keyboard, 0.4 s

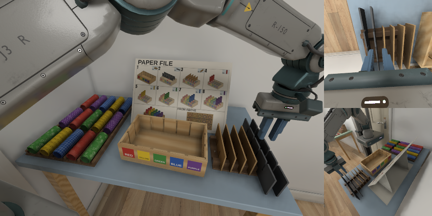R 297 290 311, -1 100 0, -98 -1 20, 18. Camera 427, 0 54 84, 100 1 0

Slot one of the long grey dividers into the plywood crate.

> d32 f26 w12
